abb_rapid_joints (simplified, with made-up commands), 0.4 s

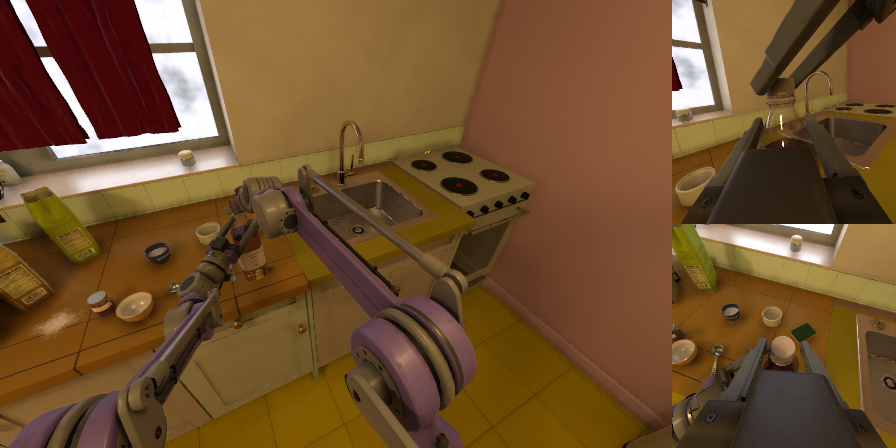R joints -6 20 85 11 30 -15, 717 -76 275, 80 19 -58, 23 -97 0, 49. L joints -10 37 120 116 34 -116, 726 -81 218, 74 -65 17, -66 -76 0, 62. Torso joints 314. Camera 34 -40 698, 70 -36 -61, -46 -89 0
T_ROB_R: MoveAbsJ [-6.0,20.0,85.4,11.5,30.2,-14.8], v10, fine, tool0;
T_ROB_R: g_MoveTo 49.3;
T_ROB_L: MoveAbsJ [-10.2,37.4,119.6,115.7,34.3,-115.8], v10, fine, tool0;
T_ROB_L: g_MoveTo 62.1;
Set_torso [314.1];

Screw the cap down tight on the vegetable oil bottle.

T_ROB_R: MoveAbsJ [-0.2,23.7,83.4,39.3,40.6,-50.7], v300, fine, tool0;
T_ROB_L: MoveAbsJ [-10.2,37.4,119.6,115.7,34.3,-115.9], v10, fine, tool0;
T_ROB_L: g_MoveTo 56.3;
